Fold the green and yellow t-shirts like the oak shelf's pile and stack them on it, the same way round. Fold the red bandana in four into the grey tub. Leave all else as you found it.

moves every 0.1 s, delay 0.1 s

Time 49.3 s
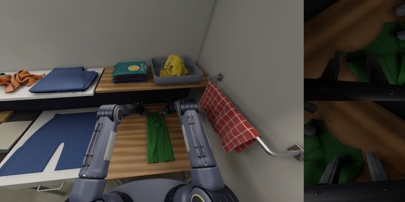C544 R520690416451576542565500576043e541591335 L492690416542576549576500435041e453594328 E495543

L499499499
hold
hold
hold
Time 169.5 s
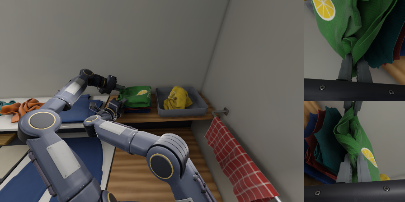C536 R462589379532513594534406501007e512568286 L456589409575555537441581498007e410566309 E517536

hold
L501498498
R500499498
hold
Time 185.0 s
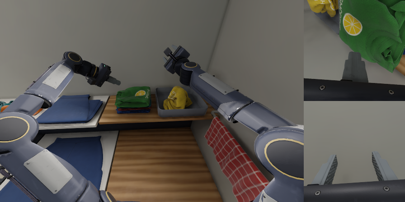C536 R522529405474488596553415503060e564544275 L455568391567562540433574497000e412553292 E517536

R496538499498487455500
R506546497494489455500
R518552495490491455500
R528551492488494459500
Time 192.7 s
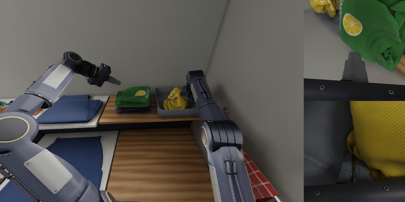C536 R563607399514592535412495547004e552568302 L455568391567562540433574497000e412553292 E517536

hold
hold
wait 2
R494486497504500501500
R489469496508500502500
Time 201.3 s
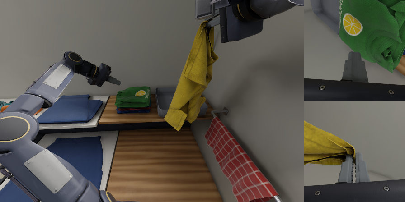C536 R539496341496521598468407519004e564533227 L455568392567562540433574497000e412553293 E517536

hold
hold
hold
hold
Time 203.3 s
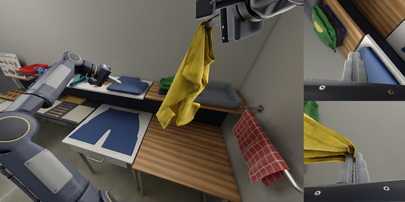C535 R539496341496521598468407519004e564533228 L455567392567562541433574497000e412553294 E517536

hold
hold
hold
hold
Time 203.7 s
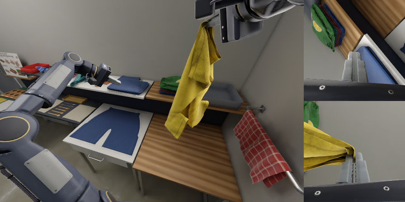C536 R539496341496521598468407519004e564533227 L455568392567562540433574497000e412553292 E517536

hold
hold
hold
hold
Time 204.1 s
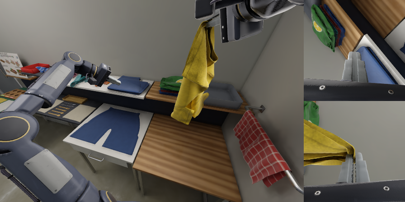C536 R539496341496521598468407519004e564533227 L455568392567562540433574497000e412553293 E517536

hold
hold
hold
hold
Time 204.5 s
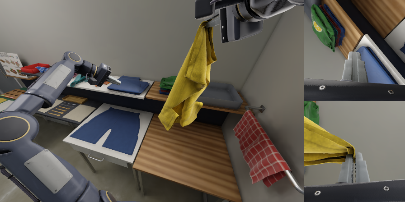C536 R539496341496521598468407519004e564533227 L455568392567562540433574497000e412553293 E517536

hold
hold
hold
hold
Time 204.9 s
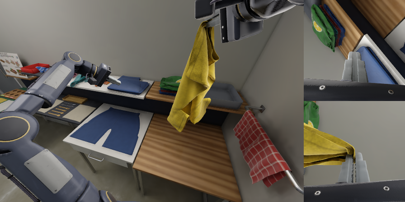C536 R539496341496521598468407519004e564533227 L455568392567562540433574497000e412553293 E517536

hold
hold
hold
hold
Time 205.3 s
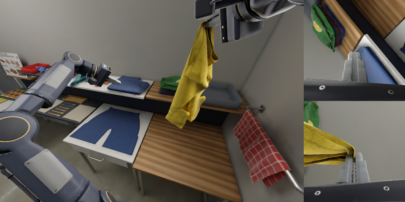C536 R539496341496521598468407519004e564533227 L455568392567562540433574497000e412553293 E517536

hold
hold
hold
hold
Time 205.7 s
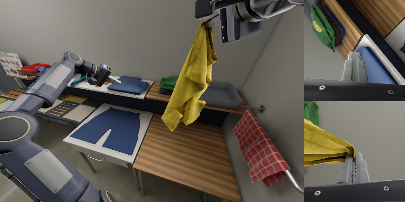C536 R539496341496521598468407519004e564533227 L455568392567562540433574497000e412553293 E517536

hold
hold
hold
hold
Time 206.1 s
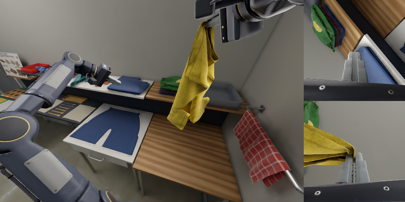C536 R539496341496521598468407519004e564533227 L455568392567562540433574497000e412553293 E517536

hold
hold
hold
hold
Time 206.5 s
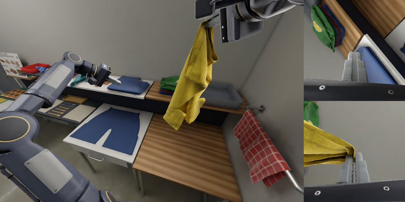C536 R539496341496521598468407519004e564533227 L455568392567562540433574497000e412553293 E517536

hold
hold
hold
hold
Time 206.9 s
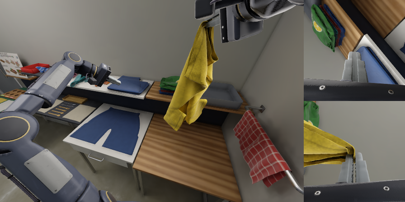C536 R539496341496521598468407519004e564533227 L455568392567562540433574497000e412553293 E517536

hold
hold
hold
hold
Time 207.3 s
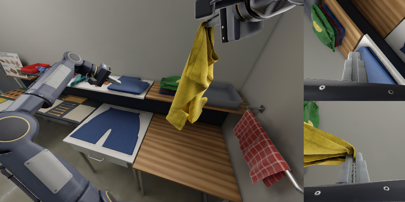C536 R539496341496521598468407519004e564533227 L455568392567562540433574497000e412553293 E517536

hold
hold
hold
hold
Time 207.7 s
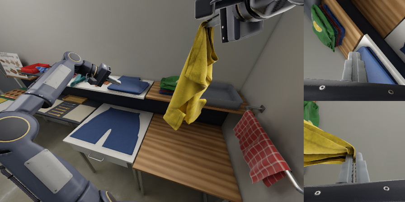C536 R539496341496521598468407519004e564533227 L455568392567562540433574497000e412553293 E517536

L502498497499500500510
R502503498499502501500 L507498491494497498507
R502508498498504502500 L512497484488495495510
R502510499498504503500 L516496480485494493500
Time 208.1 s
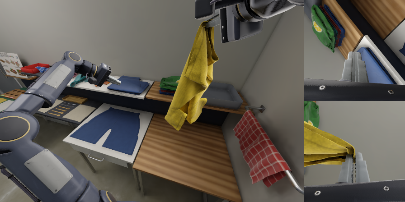C536 R539496341497522598469407520004e564533227 L456568391567563539434575494006e413553292 E517536

R503510499498504503500 L516496480485494493504
R503510500497505503500 L516496481485494494500
R502510499497505503500 L516496481484494494514
R502510499498505502500 L515496481485494494500
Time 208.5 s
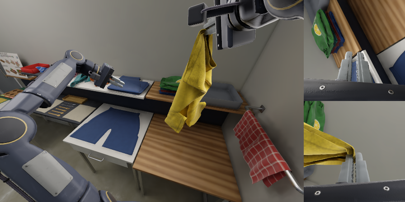C536 R539501341502526597474407525004e562533227 L462567383570564532443577471014e415549289 E517536

R503511499498504502500 L516496480485493494505
R503510499498504503500 L516496479484493493500
R503510499497505503500 L516496480484494493505
R502510499497505503500 L515497481485494493500
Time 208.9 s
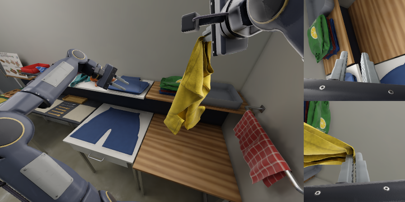C536 R540506342507529596479407530004e561533226 L468565376573563524454573449023e418546286 E517536

R501510500498504503500 L515497481485494494504
R502510499498504503500 L516496480484494494500
R503510499497505503500 L516496480485494494505
R503510499497505503500 L516496480485494493500
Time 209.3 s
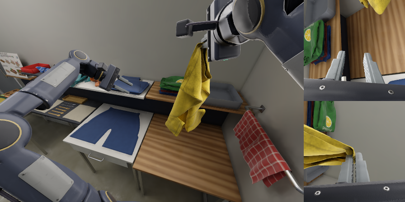C536 R541510342512533594485407534004e559533226 L474564369577561517465563430032e421544282 E517536

R502510499498505503500 L516497481485494493505
R502510499498504502500 L516496481485494493500
R502510500497504502500 L515496481485494494504
R503510500497505503500 L516496480484494494500
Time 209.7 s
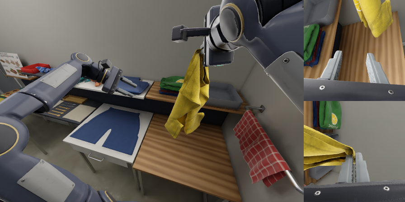C536 R541515343517537591491408539004e557533227 L481563361582556511478549416042e425541277 E517536

R502510499498504503500 L515497481485494494505
R502510499498504503500 L516497481485494493500
R503510499498504503500 L516496481485494493504
R502511500497505503500 L516496480484494493500
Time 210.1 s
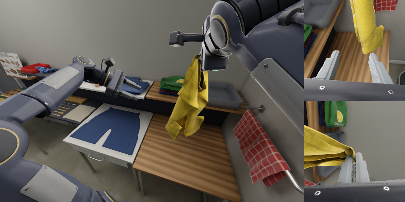C536 R542519343521541589497410542004e555532227 L487562354586551507490530405051e432537272 E517536

R502511500497505502500 L515497480484494494505
R502510500497505502500 L515497480485494494500e525493485
R502509499498504502500e491500501 L514496482486494494500e524495486
R502505499499503502500 L510497488491496496500e516497491
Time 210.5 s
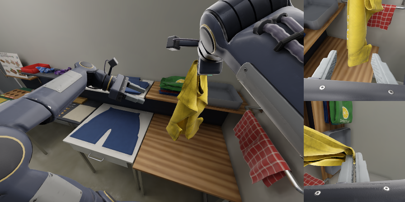C536 R543523344525545586502411546004e552532228 L492561347589545504499511401060e441534265 E517536

R500501498
hold
hold
hold
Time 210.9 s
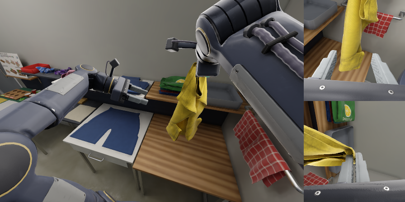C535 R543525344527547584506412547004e550533228 L495560344591541504505500400060e445533263 E517536

hold
L500500499
hold
hold
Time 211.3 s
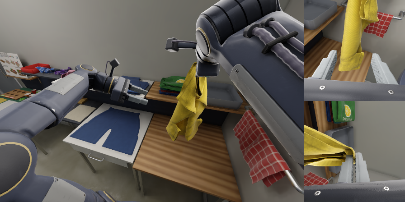C535 R543525344527547584506412547004e550533228 L495560344591541504504500400060e445533263 E517536

hold
hold
hold
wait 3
L509495503499506499497
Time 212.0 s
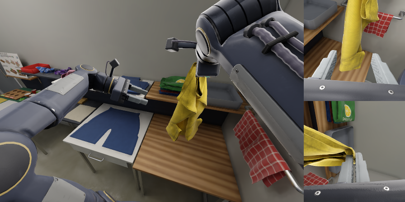C535 R543525344527547584506412547004e550533228 L495560344591541504504500400060e445533263 E517536

L517490507499511498500
L519487509499514497500
L519487507500513496495
L520489504500513496500
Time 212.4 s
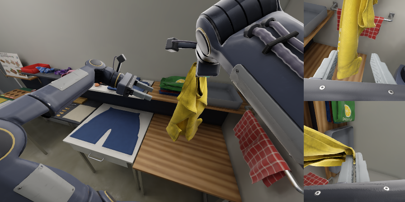C535 R543525344527547584506412547004e550533228 L502557347592538489489499401052e427539275 E517536

L522492501500513497497
L524494499499514497500
L523496497499513497497
L522497495500512497500
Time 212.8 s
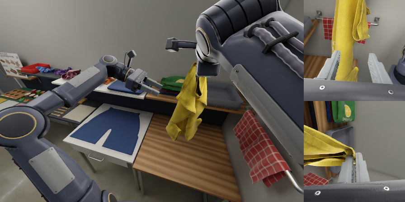C536 R543525344527547584506412547004e550533228 L510554348590534471470499405046e418550297 E517536

L522498492500511497500
L523500490499509498500
L523502488499506499500
L523504485500505499500
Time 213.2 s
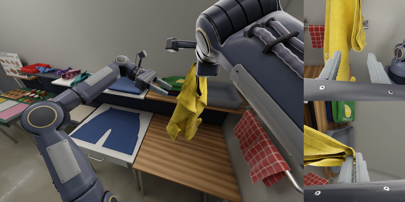C536 R543525344527547584506412547004e550533228 L519554345585530458456499410046e422556309 E517536

L524505482500504499496
L525508480500504499500
L523508480500504499500
L515506486
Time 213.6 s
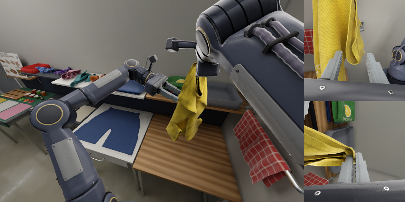C536 R543525344527547584506412547004e550533228 L529557338583529452450500413042e425557312 E517536

L505502494
hold
hold
hold
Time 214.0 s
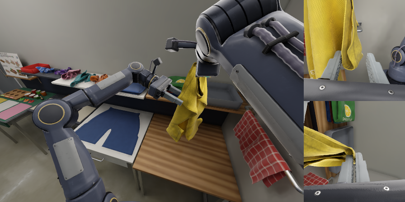C536 R543525344527547584506412547004e550533228 L532558336582529451449500414042e426557313 E517536

hold
hold
hold
hold
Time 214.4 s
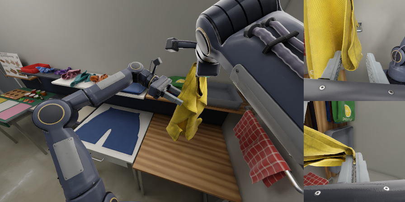C536 R543525344527547584506412547004e550533228 L531558336582529451449500414042e426557313 E517536

L501498498500500500492
L502498498500500500483
L502498498
L501498498500500500480
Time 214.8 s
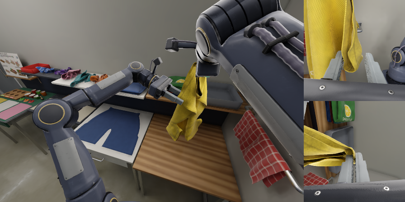C536 R543525344527547584506412547004e550533228 L532558336582529451449500414030e426557313 E517536

L501498498
L502498498500500500493
L502498498
L502498498500500500495
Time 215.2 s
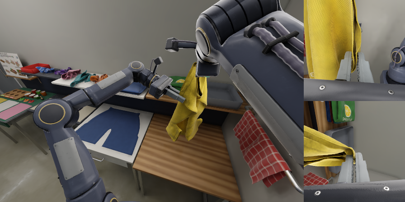C536 R543525344527547584506412547004e550533228 L532557335582529451449500414009e427557313 E517536

L501498498500500500495
L501498498
hold
L501499498
hold
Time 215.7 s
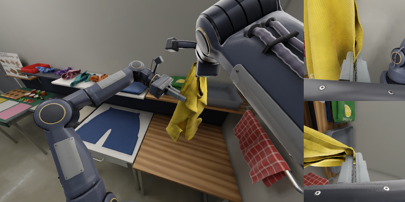C536 R543525344527547584506412547004e550533228 L533557335582529451449499414003e427556313 E517536

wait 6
R501500498500500500505 L500499498502498500500
R501501498500500500509 L500498499504497500500
R501501498 L499496499505496500500
R501501498500500500516 L499496499505495500500
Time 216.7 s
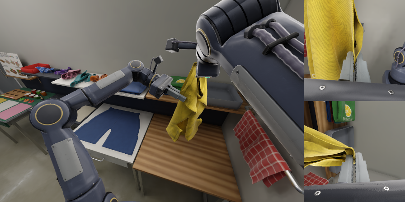C536 R543526344527547584506412547004e550533228 L533556335584530454451502413003e426555311 E517536

L499495500505495499500
R501501498500500500512 L498494501505496499500
R502501498 L498492501505496500500
R502501498500500500507 L498491501505495500500
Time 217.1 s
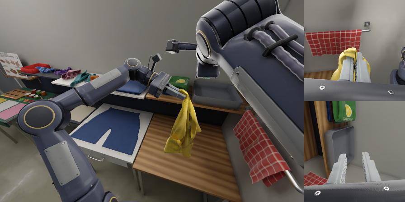C536 R543526344527547584506412547026e550533228 L532554336587532462457509410003e425553307 E517536

R502500498 L497491501505495499500
R502500498500500500504 L496491502505495500500
R504500497 L496490504505494501500
R506499497500500500504 L495489506504493503500
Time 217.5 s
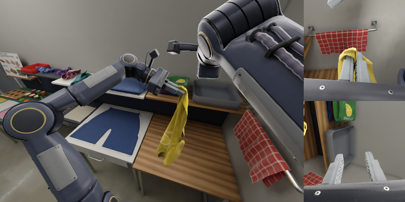C536 R544527344527547584506412547037e551533228 L531551337589534470463515408003e424550301 E517536

R511499496 L492485511503493505500
R515499495501500500503 L490482515503492506500
R518500494 L489481520503491506500
R520500494500500500504 L488480522503491505500
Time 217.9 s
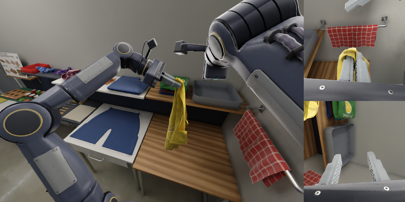C536 R548527343527547584506412547044e555533226 L527546342589541481472517406003e426547298 E517536

R520499494 L487480524503492505500
R518499495 L488481525503492506500
R514499496 L490482524504491505500
R511499496 L491484522505489504500
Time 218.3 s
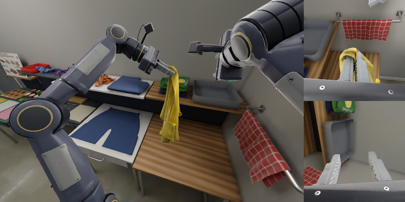C536 R556527341527547584506412547048e562533225 L522538353587549493482519404003e430547301 E517536

R509500496 L491486521506488502500
R508500497 L492486521507488501500
R507500498 L493487522507487501500
R507501498 L494488522507487501500
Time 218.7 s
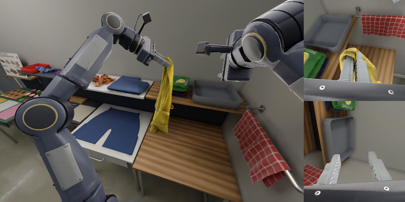C536 R560527341527547584506412547048e566533224 L518531364584552514498528404003e434546302 E517536

R506501498 L494488523507487501500
R505501498 L495489523507487501500
R504501499 L495490524507487500500
R502501499 L496491522507488500500
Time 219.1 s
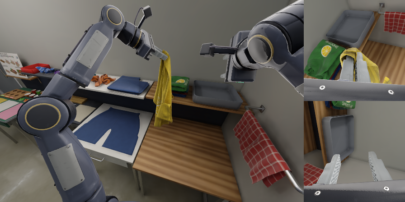C536 R562528341527547584506412547048e568534224 L516527374579551534516537408003e436545301 E517536

L497493514505492500500
R500500498
hold
hold
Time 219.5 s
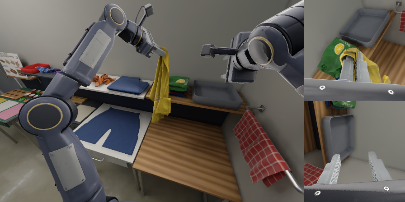C536 R563528341527547584506412547048e568534224 L515525379575549544524542412003e437544301 E517536

hold
hold
hold
hold
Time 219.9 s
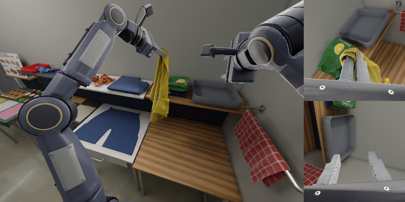C536 R563528341527547584506412547048e569534224 L515525379575549544524542412003e437544301 E517536

hold
hold
hold
hold
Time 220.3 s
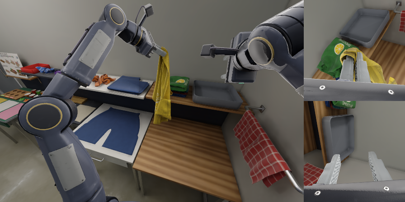C536 R563528341527547584506412547048e569534224 L515525379575549544524542412003e437544301 E517536

hold
hold
hold
hold
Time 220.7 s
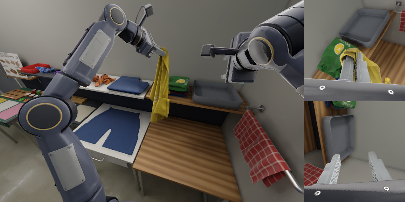C536 R563528341527547584506412547048e569534224 L515525379575549544524542412003e437544301 E517536

hold
hold
hold
hold
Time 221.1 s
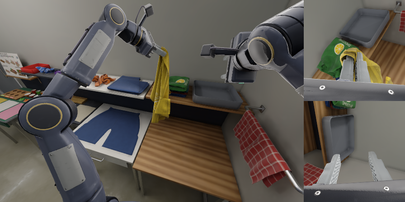C536 R563528341527547584506412547048e569534224 L515525379576549544524542412003e437544301 E517536

hold
hold
hold
hold
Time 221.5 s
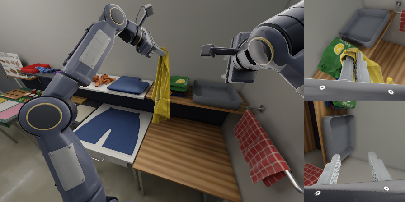C536 R563528341527547584506412547048e569534224 L515525379576549544524542412003e437544301 E517536

hold
hold
hold
hold
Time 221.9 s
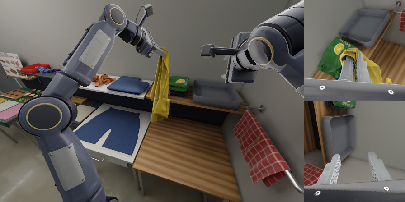C536 R563528341527547584506412547048e569534224 L515525379576549544524542412003e437544301 E517536

hold
hold
hold
hold
